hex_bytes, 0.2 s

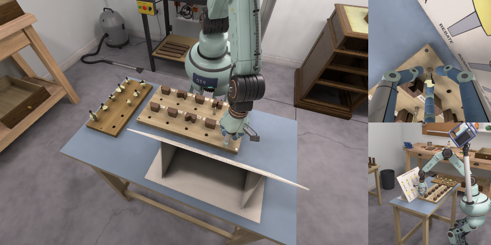R 166 580 373, 1 100 1, -100 1 -2, 28, tips 0 -22 147, 19 11 147, -19 11 147. Base. Camera 612, -1 79 61, 100 1 0

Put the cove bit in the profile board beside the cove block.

7FC7FF6F8800800800CCC800800800800800800800800800800800800
